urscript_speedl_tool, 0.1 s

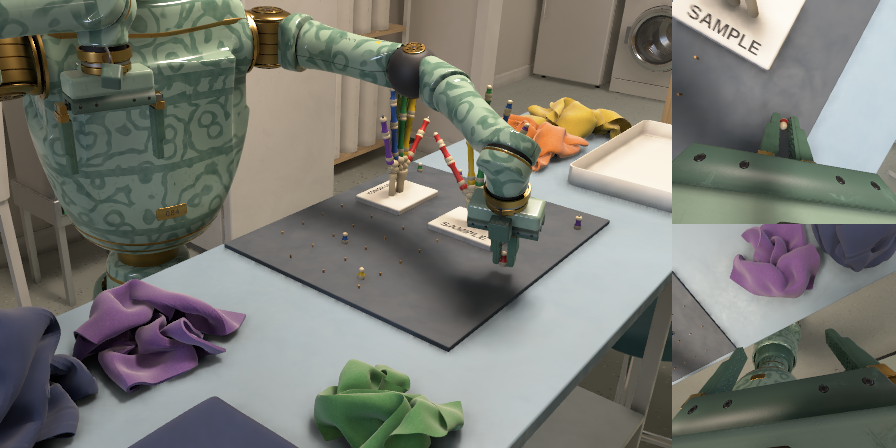R -297 351 947, 0 100 0, -83 0 -56, 110. L 289 549 1049, 15 94 30, 90 -1 -43, 12. Base. Camera 1391, 1 43 90, 100 -2 0

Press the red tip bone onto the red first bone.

speedl(in_tool([0.000, 0.000, 0.000, 0.00, 0.00, 0.00]), a=5) # right
rq_move(0) # right
speedl(in_tool([0.003, 0.006, -0.225, 0.00, 0.00, 0.00]), a=5) # left
rq_move(255) # left
set_base([0.000, 0.000, 0.00])
